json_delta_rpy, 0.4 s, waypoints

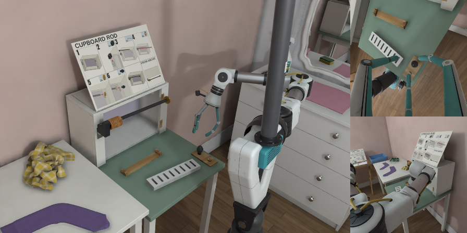R 439 -291 141, 8 40 -91, -15 -90 -40, 66, tips 0 -41 200, 34 19 200, -34 20 199. Base. Camera -282 939 1133, 49 -68 -54, -79 -61 7

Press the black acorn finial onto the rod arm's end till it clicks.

{"arm": {"position": {"x": -15.0, "y": 1.1, "z": -36.4}, "rotation": {"roll": -20.1, "pitch": 3.3, "yaw": 8.5}, "grip": 0.23, "thumb": {"thumb_x": 0.0, "thumb_y": 9.8, "thumb_z": -0.3}, "index": {"index_x": -7.9, "index_y": -3.9, "index_z": -0.3}, "middle": {"middle_x": 7.0, "middle_y": -3.9, "middle_z": -0.3}}}
